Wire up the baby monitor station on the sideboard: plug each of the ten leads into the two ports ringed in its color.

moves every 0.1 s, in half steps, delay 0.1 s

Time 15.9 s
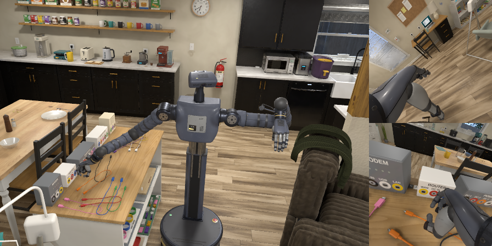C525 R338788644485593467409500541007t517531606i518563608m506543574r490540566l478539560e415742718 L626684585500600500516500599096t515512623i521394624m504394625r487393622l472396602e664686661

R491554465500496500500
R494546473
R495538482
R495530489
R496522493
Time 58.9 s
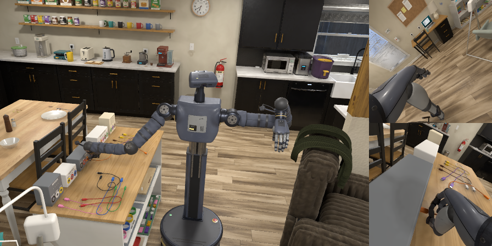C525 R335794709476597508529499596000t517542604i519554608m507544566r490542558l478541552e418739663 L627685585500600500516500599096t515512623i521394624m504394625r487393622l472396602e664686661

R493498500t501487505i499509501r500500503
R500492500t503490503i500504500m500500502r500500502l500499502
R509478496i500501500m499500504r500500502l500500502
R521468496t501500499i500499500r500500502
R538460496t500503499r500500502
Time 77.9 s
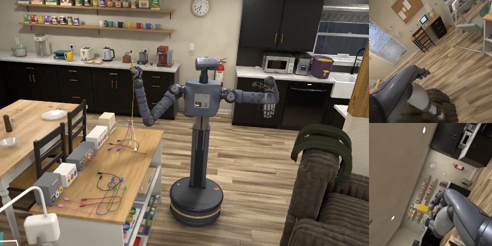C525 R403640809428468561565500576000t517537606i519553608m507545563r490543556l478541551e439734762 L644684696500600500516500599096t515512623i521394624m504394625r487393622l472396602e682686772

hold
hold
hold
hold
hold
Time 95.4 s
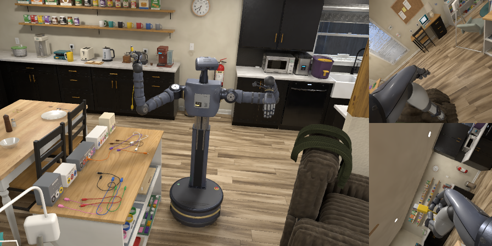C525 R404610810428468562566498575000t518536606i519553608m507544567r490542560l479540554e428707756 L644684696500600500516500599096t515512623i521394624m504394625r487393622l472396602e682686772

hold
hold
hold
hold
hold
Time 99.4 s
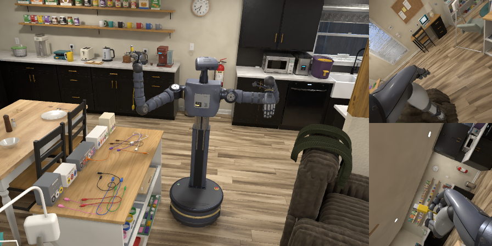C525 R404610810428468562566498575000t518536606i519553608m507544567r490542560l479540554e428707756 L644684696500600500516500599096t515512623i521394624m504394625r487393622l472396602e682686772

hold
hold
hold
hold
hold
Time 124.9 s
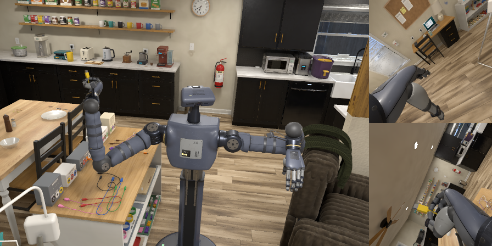C525 R373610618429468562566498575000t518536606i519553608m507544567r490542560l479540554e397707564 L613684503500600500516500599096t515512623i521394624m504394625r487393622l472396602e651686579

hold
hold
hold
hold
R499500503
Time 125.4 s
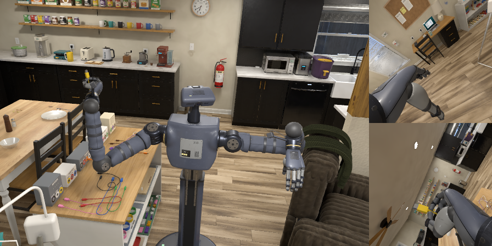C525 R373610618429468562566498575000t518536606i519553608m507544567r490542560l479540554e397707564 L613684503500600500516500599096t515512623i521394624m504394625r487393622l472396602e651686579

R501504512496504501500
R503510527494510502500m500500501
R504520550487518502500
R505530573481524503500
R507540591474530505500
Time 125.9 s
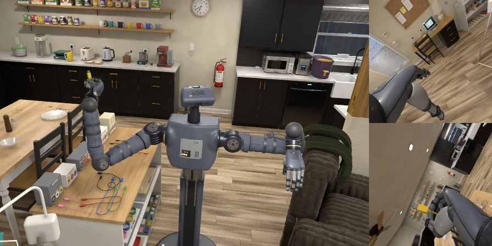C525 R374613626435472571573504568000t518536606i519553608m507544567r490542560l479540554e395707566 L613685503500600500516500599096t515512623i521394624m504394625r487393622l472396602e651686579

R511548600473534506500
R514552601473536506500e474490541
R517556599471534507500
R520562595469534508500
R520566592470534505500
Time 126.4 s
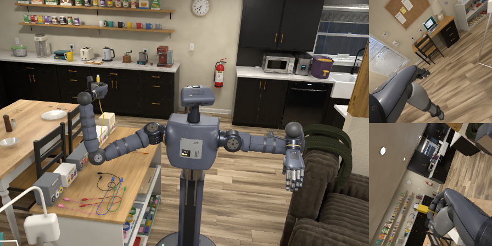C525 R378628653462489592589522540000t518536606i519553608m507544567r490542560l479540554e387705577 L613684503500600500516500599096t515512623i521394624m504394625r487393622l472396602e651686579

R521570589470532505500
R521576587468530507500
R521582582468530507500
R522586577468530507500e488480525
R522590569468528507500
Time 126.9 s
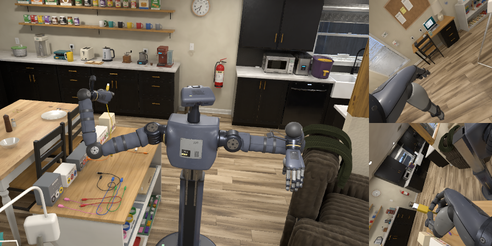C525 R384649676490515598594534504000t518536606i519553608m507544567r490542560l479540554e382702587 L613684503500600500516500599096t515512623i521394624m504394625r487393622l472396602e651686579

R520596563468526507500
R517600551470522505500i500497499
R512604540469518504500t500503499
R502606521468514502500i501496498m500501499r500500499
R494606502469508501500t501504499l500500499
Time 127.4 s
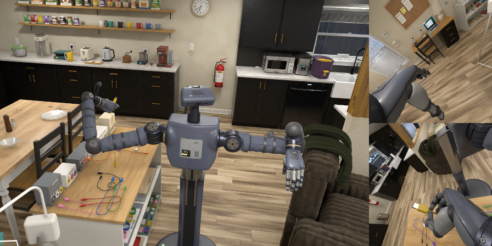C525 R389677690509542590590534475000t517536606i519553608m507544567r490542560l479540554e380698593 L613684503500600500516500599096t515512623i521394624m504394625r487393622l472396602e651686579

R483606482473500499500t501504498m500501498r500501498
R475604466473494496500l500501498e513500458
R467598454473486496500
R465592447475480495500
R461590442476476492500
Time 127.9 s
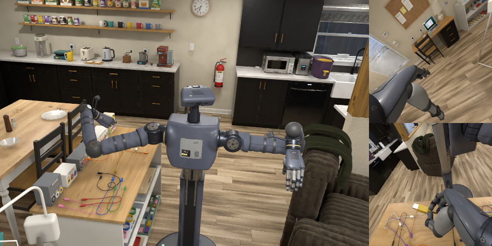C525 R383705682507563578593525472000t518537606i519553608m507545565r490542558l478541552e383698585 L613684503500600500516500599096t515512623i521394624m504394625r487393622l472396602e651686579

R458588437477470491500
R456586433479464490500e535504436
R455586432479458490500
R454584430481454489500m500500499
R454584430483450489500
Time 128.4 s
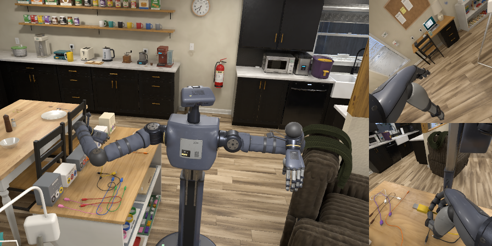C525 R371729664491577564599512499000t518537606i519553608m507545565r490542558l478541552e392701568 L613685503500600500516500599096t515512623i521394624m504394625r487393622l472396602e651686579

R455584432483448489500t500503499i500497499m500500501l501500501
R456584430485446491500i500497498r500499501l501499501e548508449
R456584430486444490500e547508455
R458584429489442491500e547512459
R461584430490440492500t501504498i501496498
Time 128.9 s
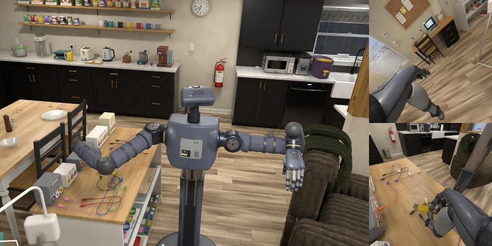C525 R359752645473586544589505546000t517537606i519553608m507545566r490542559l479540553e404704555 L613684503500600500516500599096t515512623i521394624m504394625r487393622l472396602e651686579

R462586432491440494500
R465584432494440494500m500500499r499501499
R466580434496442493500l500501499e541520478
R471574438497446495500e534514482
R475568444497452499500
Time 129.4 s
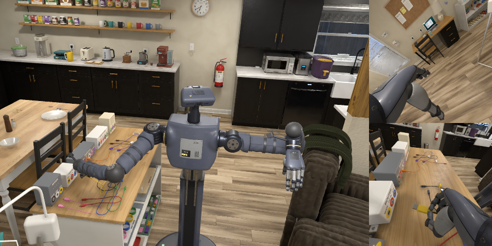C525 R349775626461590520552504585000t518537606i519553608m507545565r490542558l479541553e416710547 L613685503500600500516500599096t515512623i521394624m504394625r487393622l472396602e651686579

R476560453498460501500
R476552461500466500500
R472544473500474500500
R470538484500482500500
R469530497
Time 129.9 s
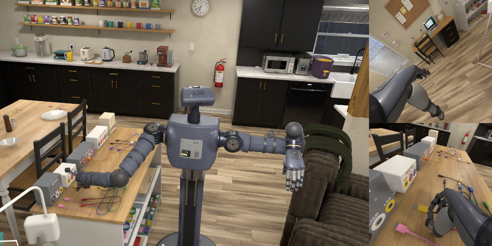C525 R342789614457590506523504597000t518537606i519553608m507545565r490542558l478541552e422717547 L613685503500600500516500599096t515512623i521394624m504394625r487393622l472396602e651686579

R472524502t500503499i500497499m500499501r500499501l500499501
R478514503498500501500m500499502r500499502l500499502
R488508503
R494502502m500500502l501500501
hold
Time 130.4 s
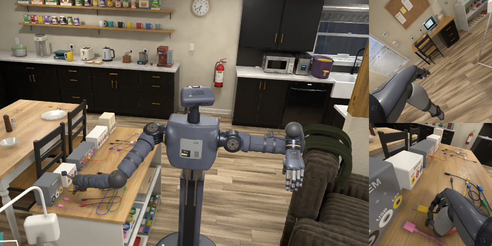C525 R336794615457590505521505598000t517536607i519553609m507544567r490541560l478540554e418721551 L612684503500600500516500599096t515512623i521394624m504394625r487393622l472396602e651686579

R500500500
R500500500
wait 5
R498500497
R498502497
hold
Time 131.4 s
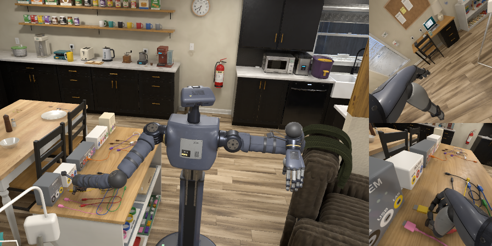C525 R336794614457590505521505598000t517536607i519553609m507544568r490541560l479540554e418722551 L613684503500600500516500599096t515512623i521394624m504394625r487393622l472396602e651686579

hold
hold
R493500500496502498500e482486505
R484502501493506493500e468484514
R473502503489510491500e459488525
R468502507489510491500e453488531
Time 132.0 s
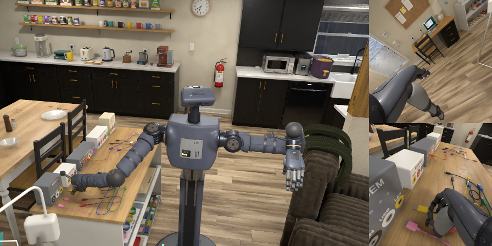C525 R335794614459591503523507597000t517536607i519553609m507544568r490541560l479540554e415720552 L613685503500600500516500599096t515512623i521394624m504394625r487393622l472396602e651686579

R470500505492506496500
R476500504496502498500
R482500502
R487500502
hold
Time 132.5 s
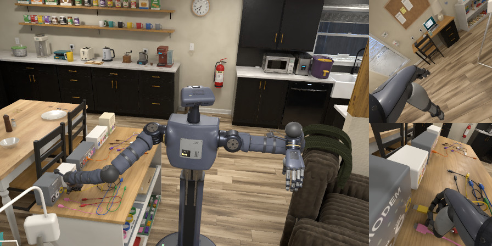C525 R328795615463593500528511595000t517536607i519553609m507544568r490541560l479540554e407719558 L613684503500600500516500599096t515512623i521394624m504394625r487393622l472396602e651686579

hold
R500500500
hold
hold
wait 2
R496500505
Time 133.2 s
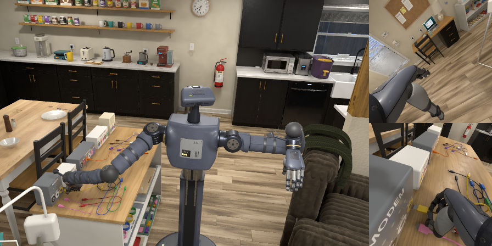C525 R327795615463593500528511595000t517536607i519553609m507544568r490541560l479540554e406719559 L613685503500600500516500599096t515512623i521394624m504394625r487393622l472396602e651686579

R493500507498500501500
R492500506
R492500503
R492500503
R494500502
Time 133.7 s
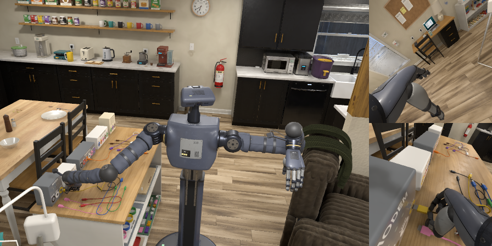C525 R325795616463593499528512595000t517536607i519553609m507544568r490541560l479540554e405719560 L613684503500600500516500599096t515512623i521394624m504394625r487393622l472396602e651686579

R494500502
R491500501
hold
hold
hold
R491500501t502506498i501495497
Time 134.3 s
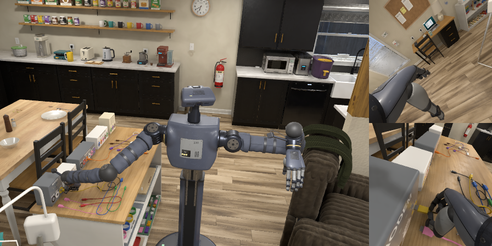C525 R324795616463593499528512595000t516537607i519553609m507544568r490541560l479540554e404720562 L613685503500600500516500599096t515512623i521394624m504394625r487393622l472396602e651686579

R486498500t502508496i502492495m500500498r500500499l500500499
R481498500t502510495i502491494m500500497r500501498l500501498
R481500500i502490494r500501497
R478498503m500501498l500501498
R473498503m500501498r500501498
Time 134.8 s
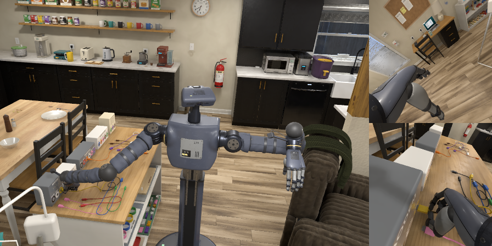C525 R322795616463593499528512595000t516538606i520553608m507544565r490542558l478541553e403720563 L613685503500600500516500599096t515512623i521394624m504394625r487393622l472396602e651686579

R471500503
R472500504
hold
R475498502
R486500504
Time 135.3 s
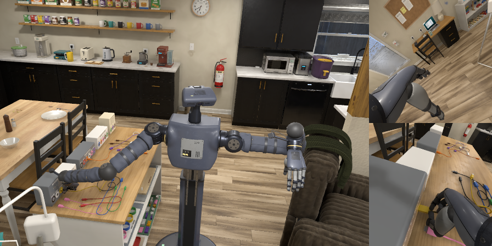C525 R321795616463593499529512595000t515539606i519554608m507545563r490543556l478542551e402721565 L614685503499600500516500599096t515512623i521394624m504394625r487393622l472396602e651686579

R498502504e503492491
R505502504
R507500503
R507500500
hold
